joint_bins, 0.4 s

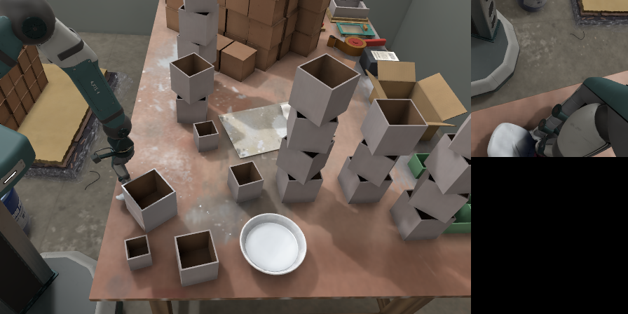R joints -64 53 113 14 -87, 265 340 799, 52 -30 -80, -70 39 -60, 0, tips 12 37 124, 23 45 124, 5 49 126. Torso joints 711. Base. Camera 780 -154 1709, -23 63 -74, 91 42 8

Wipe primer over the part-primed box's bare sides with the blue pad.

128 129 126 129 128 0 128 128 128 128 128 128 128 128 128 128 128 128 128
